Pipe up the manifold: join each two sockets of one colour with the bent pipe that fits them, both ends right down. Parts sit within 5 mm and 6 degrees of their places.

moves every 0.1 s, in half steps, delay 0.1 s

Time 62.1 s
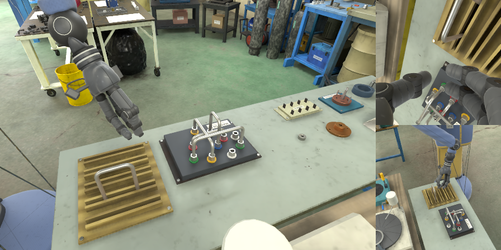C539 R462591358545584469447553566020t500478677i515520678m485521678e426449304

R446512460508532494500
R454518463507528495500
R462522466505522496500
R478520475502512499500
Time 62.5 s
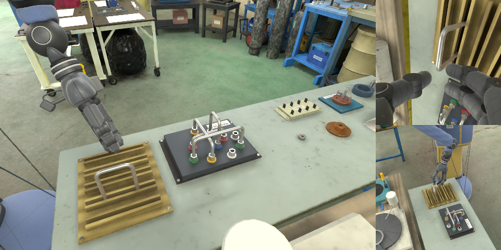C539 R451595349542584465466550580020t500478677i515520678m485521678e426449303

R491516484500506500500
R497510493
hold
hold
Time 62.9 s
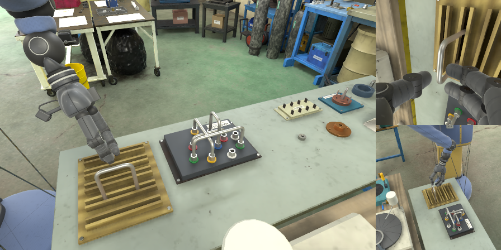C539 R449599345540584464470550581020t500478677i515520678m485521678e428452301

hold
R499506498
R502516495499498498500
R503522492e508520494
R503522492e508520494
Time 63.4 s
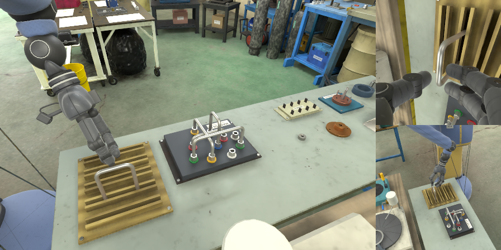C539 R449601344541584464469550581020t500478677i515520678m485521678e429455301

R501520491e508520488
R501514491t500504500i500495500m500496500e506518489
R500508496t500505500i500494500m500495500
R500502500t500505500i500494500
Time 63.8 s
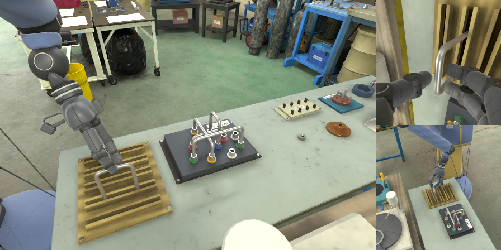C539 R450606342541584464469550581016t500480677i515518678m485519678e430458300

R498500501t500505500i500494500m500495500
Rt500505500i500494500m500495500
Rt500500499i500497500m500495500
Rt500505498i500496498m500497499
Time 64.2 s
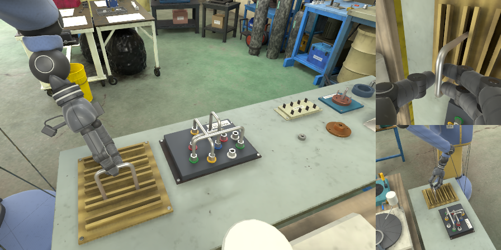C539 R450606342541584464469550581007t500484677i515513679m485514678e430458300

R498496501t500514494i500490495m500492496
R498490501t500523489i500484492m500486493
R496482502t500523489i500482492m500484493
R497472503m500483492
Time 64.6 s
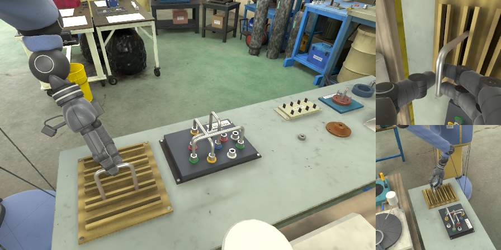C539 R451606342541584464469550581004t500486676i515512678m485513678e430457300

R497466503
R496470502
R498476501
hold
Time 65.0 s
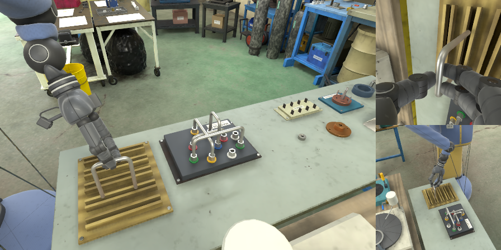C539 R450600342541584464469550581003t500487676i515512678m485513678e427454298

hold
hold
hold
R499484503
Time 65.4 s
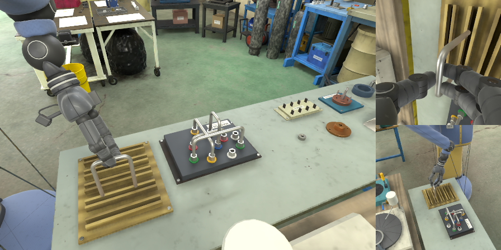C539 R451599342541584464469550581003t500487676i515512678m485513678e427453298

R504470505500498500500e487482486
R516456511500494500500e481474480
R532448519500488500500e477476473
R549446527500482500500e477480466
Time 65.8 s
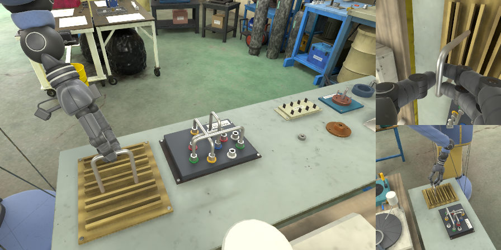C539 R453594343542584465467550580003t500487676i515512678m485513678e424449296

R563444534502478499500e479484466
R570448537502476499500e483490466
R576452541502474499500e487496469
R580456544501472497500e491504473
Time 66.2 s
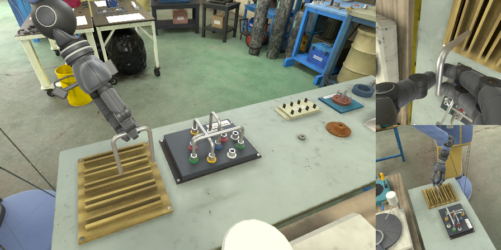C539 R466582350547584472455549574003t500487676i515512678m485513678e419444290

R582460543501472497500e496508476
R582464543502472499500e507532465
R584468544502472499500e516550461
R585476542503474497500e515544474
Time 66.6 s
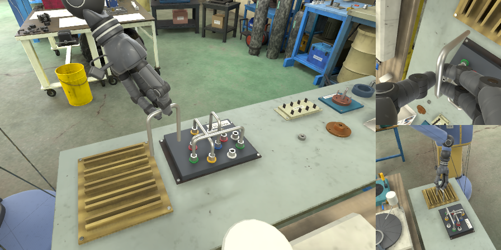C539 R485574360551584483440549564003t500487676i515512678m485513678e419446285

R585478546503474497500e519548479
R584482549501472497500e524560481
R587490545501472497500e523552492
R587498545504474498500e521540504
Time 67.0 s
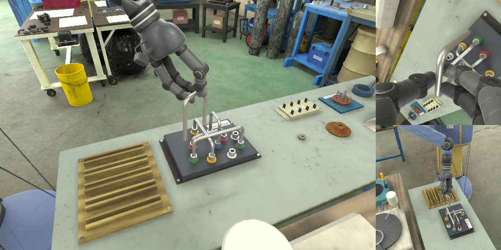C539 R505570369553584494429548551003t500487676i515512678m485513678e423455282

R585506546504474498500e523536512
R583522545503472497500e527544517
R576538541503472497500e528548519
R557554532504476498500
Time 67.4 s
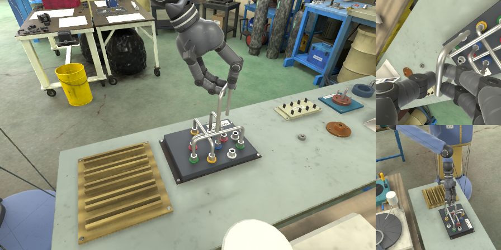C539 R525572379553584506420548536003t500487676i515512678m485513678e428463286

R538564523501480497500e527574497
R518568512501488497500e525584487
R504564505
R497548503502498499500
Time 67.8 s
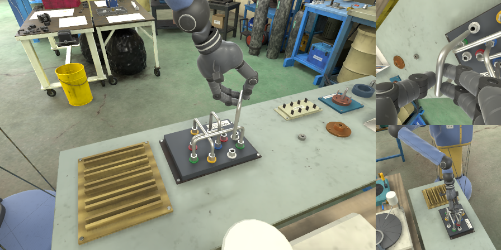C539 R535586384552584514416548524003t500487676i515512678m485513678e433476287

R493528505
R494512502
hold
hold
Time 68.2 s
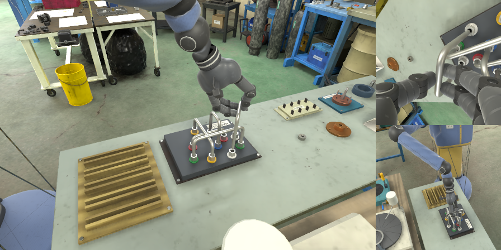C539 R535594384552584515416548524003t500487676i515512678m485513678e435481286

hold
R496500502
R496504502499500498500
R496506502
R496504502
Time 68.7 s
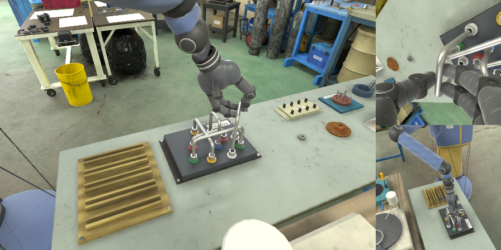C539 R535595384552584515416548524003t500487676i515512678m485513678e435482286

R498504501
R498506501
R496508502
R496506502
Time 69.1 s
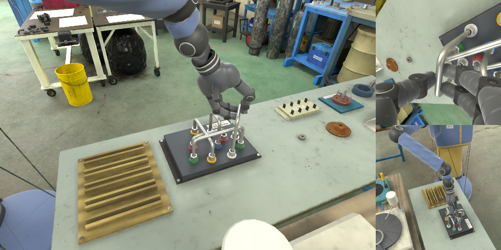C539 R535597384553584515416549524003t500487676i515512678m485513678e435483286

R496506502
R498510501
R498514501500500500500
R498516501
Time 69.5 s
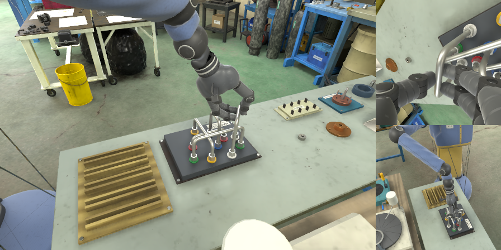C539 R535598384553583515416549524003t500486676i515511678m485513677e436484286

R498518501
R498496501500500500500
hold
hold
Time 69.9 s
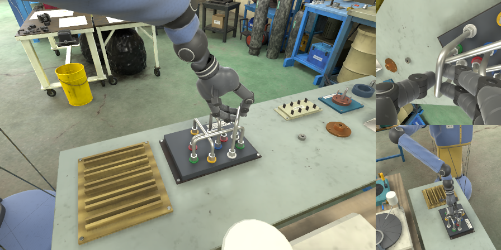C539 R535599384553583515416549524003t500487676i515511678m485513677e436485286

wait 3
R496494502
R496498502
R496504502
R496508502
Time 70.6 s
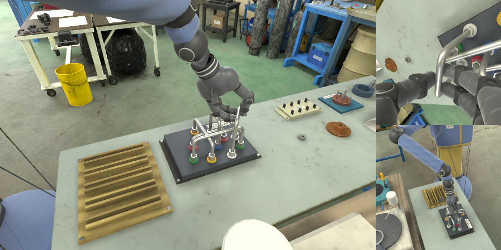C539 R535599384553583515416549524003t500487676i515511678m485513677e436485286

R498512501
R498516501
R496518502
R496522502
